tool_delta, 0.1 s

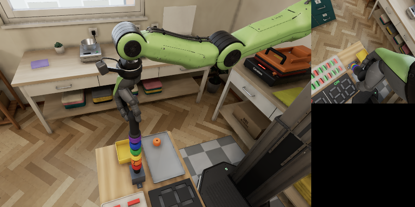R -49 394 347, 37 81 -45, -54 58 61, 43, tips 15 18 125, 24 75 126, 7 76 126, -10 40 66. Base. Camera 815, 3 69 72, 100 -5 0

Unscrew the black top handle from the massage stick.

R499499501501527546482t500505500i500493500m499500500r500500500 B500500500
